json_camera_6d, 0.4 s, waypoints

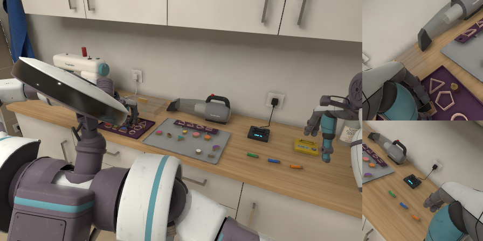R 425 70 715, -3 88 48, 16 -47 87, 119, tips 21 -14 152, 30 130 154, 6 130 155. L -270 8 1210, -2 86 51, -47 44 -76, 16, tips 22 -39 153, 34 -77 154, 10 -74 154. Base. Camera 623, 3 -88 -48
{"right": {"position": [0.425, 0.070, 0.715], "rotation": [-0.987, -0.103, 0.126, 0.160, -0.466, 0.870], "gripper": 0.119, "thumb": [0.021, -0.014, 0.152], "index": [0.030, 0.130, 0.154], "middle": [0.006, 0.130, 0.155]}, "left": {"position": [-0.270, 0.008, 1.210], "rotation": [0.880, 0.262, -0.397, -0.475, 0.440, -0.762], "gripper": 0.016, "thumb": [0.022, -0.039, 0.153], "index": [0.034, -0.077, 0.154], "middle": [0.010, -0.074, 0.154]}, "base": [0.000, 0.000, 0.000]}

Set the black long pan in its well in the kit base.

{"right": {"position": [0.425, 0.070, 0.715], "rotation": [-0.987, -0.103, 0.127, 0.160, -0.466, 0.870], "gripper": 0.119, "thumb": [0.021, -0.014, 0.152], "index": [0.030, 0.130, 0.154], "middle": [0.006, 0.130, 0.155]}, "left": {"position": [-0.267, -0.006, 1.201], "rotation": [0.880, 0.261, -0.398, -0.475, 0.438, -0.763], "gripper": 0.024, "thumb": [0.022, -0.035, 0.153], "index": [0.034, -0.081, 0.154], "middle": [0.010, -0.080, 0.155]}, "base": [0.000, 0.000, 0.000]}
